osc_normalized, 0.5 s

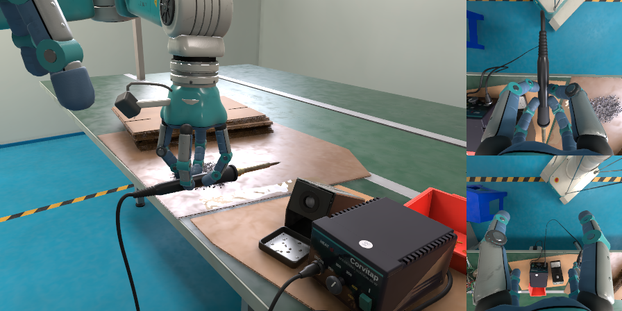R 418 20 293, 0 0 -100, 0 100 0, 126, tips 0 -73 123, 72 0 123, 0 72 123, -72 0 123. L 462 299 114, -3 -6 -100, -100 -1 3, 19, tips 0 14 122, 18 0 122, 0 -19 122, -15 0 122. Camera 588 -123 325, -15 91 -38, 99 17 2

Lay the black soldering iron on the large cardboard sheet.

[0.000, 0.000, 0.000, 0.000, 0.000, 0.000, -1.00, 0.000, 0.000, 0.000, 0.000, 0.000, 0.000, 0.000, 0.000, 0.000, 0.000, 0.000, 0.000, 0.180, 0.683, -0.198, 0.110, -0.095, -0.100, 0.92, 0.000, 0.000, 0.000, 0.000, 0.000, 0.000, -0.006, 0.000, 0.000, -0.005, 0.000, 0.011]
